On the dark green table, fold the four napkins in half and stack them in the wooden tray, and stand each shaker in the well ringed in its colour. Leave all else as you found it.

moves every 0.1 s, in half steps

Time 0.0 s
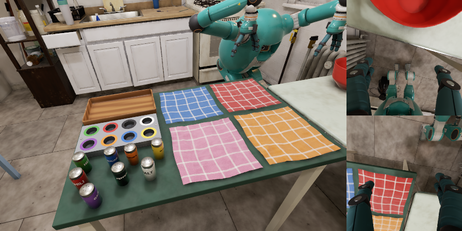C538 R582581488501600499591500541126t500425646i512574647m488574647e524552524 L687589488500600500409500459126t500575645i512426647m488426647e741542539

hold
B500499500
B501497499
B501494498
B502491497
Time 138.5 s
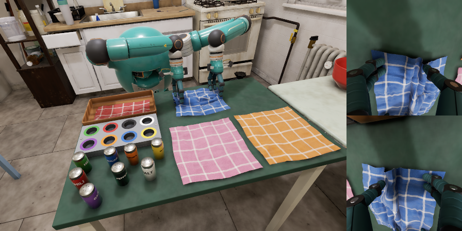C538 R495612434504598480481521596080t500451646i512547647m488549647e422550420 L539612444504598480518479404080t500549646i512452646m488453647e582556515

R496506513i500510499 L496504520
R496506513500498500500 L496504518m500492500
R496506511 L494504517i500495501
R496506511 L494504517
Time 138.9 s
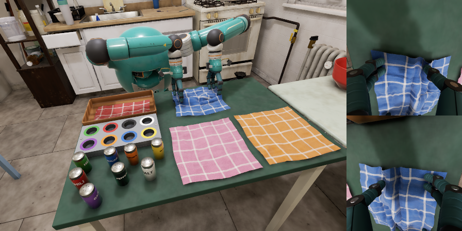C538 R494612436505598480480521596081t500451646i512549647m488549647e422549420 L538612447504598480518479404080t500549646i512451647m488452647e582555518

R496506511m500504499 L497504516i500496500
R496506511i500507499 L498506514i500495500
R497506509 L496506511
R497506508i500507500 L496506511m500493499
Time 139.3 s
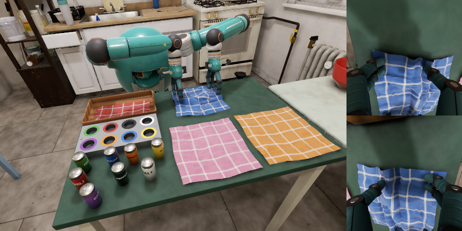C538 R494612437505598480480521596082t500451646i512549646m488550646e422549420 L537612449504598480518480404080t500549646i512453647m488452647e582555520

Rm500502500
Li500494499
Ri500507500m500501501 Li500493499
hold
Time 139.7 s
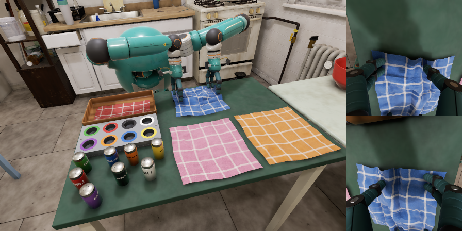C538 R494612438505598480480520596081t500451646i512548647m488550646e422549420 L537612450504598480518480404081t500549646i512452647m488451646e582555520

Rm500501501 Lm500495500
Rm500501501
R499504502 L499502502
R499498502m500501500 L499496502
R500494500m500501500 L499490502m500496500
R500488500i500501500m500499500 L500486500i500501500m500501500
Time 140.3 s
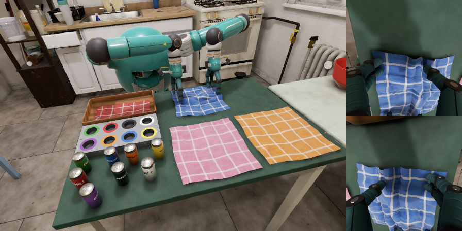C538 R494611438504598480480520596084t500451646i512554646m488550647e422549420 L537611450504598480518480404085t500549646i512447646m488447646e582555520

R501484498i500496500 L501484496i500504500m500504500
R501484496i500494500 L501484496i500505500m500505500
R503486492 L502486494
R503488491 L501490490
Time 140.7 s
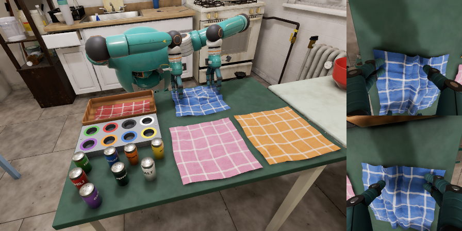C538 R494608437504598480480521596081t500451646i512549646m488549647e422548421 L537608449504598480518479404081t500549646i512451646m488451646e582555520

R502490486502498501500 L501492484
R503490478e496494501 L504492474502498501500
R506492470502500501500 L506492464
R507494465 L506492458502500501500
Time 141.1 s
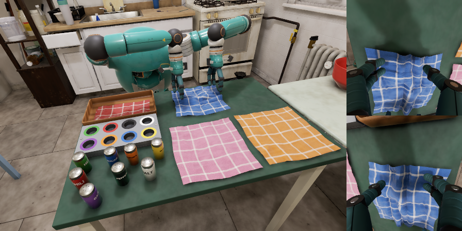C538 R495605432504598481479519596081t500451646i512549646m488549647e421547421 L538606444504598481519480404080t500549646i512452646m488452646e582556514

R507494460502500501500 L507494452
R506494456502500501500 L507496446502500501500e497498453
R509496453502500501500 L507496446e495500450
R509500453 L507496446503500499500e495500452
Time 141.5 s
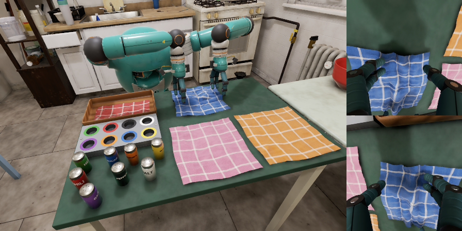C538 R496604423503598483479518596081t500451646i512549646m488549647e421548420 L540605432503598482519482404080t500549646i512452646m488452646e582556503

R508502450502502501500 L507504446
R509504446 L506504439
R510506444 L506506439500498500500
R510508444 L507508439
